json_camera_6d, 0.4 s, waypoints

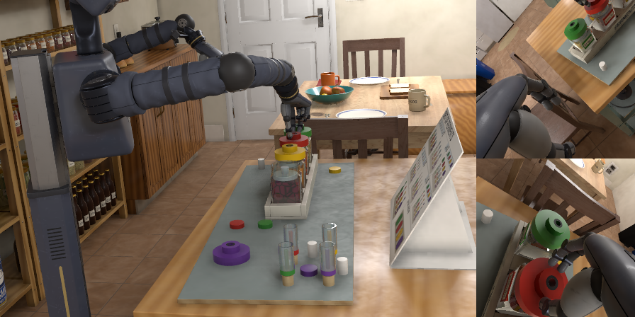R 164 -81 2017, 8 96 28, 40 -29 87, 44, tips 14 16 124, 25 76 126, 5 75 125, -9 42 57, -22 41 52. L -85 -275 2362, 9 96 28, -89 -5 45, 56, tips 16 -11 124, 23 -82 126, 6 -82 125, -10 -40 66, -21 -39 59. Base. Camera 669, -8 -96 -28
{"right": {"position": [0.164, -0.081, 2.017], "rotation": [-0.912, -0.039, 0.408, 0.401, -0.286, 0.870], "gripper": 0.044, "thumb": [0.014, 0.016, 0.124], "index": [0.025, 0.076, 0.126], "middle": [0.005, 0.075, 0.125], "ring": [-0.009, 0.042, 0.057], "little": [-0.022, 0.041, 0.052]}, "left": {"position": [-0.085, -0.275, 2.362], "rotation": [-0.447, 0.288, -0.847, -0.890, -0.050, 0.453], "gripper": 0.056, "thumb": [0.016, -0.011, 0.124], "index": [0.023, -0.082, 0.126], "middle": [0.006, -0.082, 0.125], "ring": [-0.010, -0.040, 0.066], "little": [-0.021, -0.039, 0.059]}, "base": [0.000, 0.000, 0.000]}

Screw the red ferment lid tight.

{"right": {"position": [0.166, -0.080, 2.017], "rotation": [-0.960, 0.149, -0.236, -0.267, -0.247, 0.931], "gripper": 0.054, "thumb": [0.015, 0.012, 0.124], "index": [0.024, 0.081, 0.126], "middle": [0.006, 0.081, 0.125], "ring": [-0.010, 0.041, 0.065], "little": [-0.021, 0.040, 0.057]}, "left": {"position": [-0.084, -0.274, 2.362], "rotation": [-0.447, 0.288, -0.847, -0.890, -0.051, 0.453], "gripper": 0.056, "thumb": [0.016, -0.011, 0.124], "index": [0.023, -0.082, 0.125], "middle": [0.006, -0.082, 0.125], "ring": [-0.010, -0.040, 0.066], "little": [-0.021, -0.039, 0.059]}, "base": [0.000, 0.000, 0.000]}
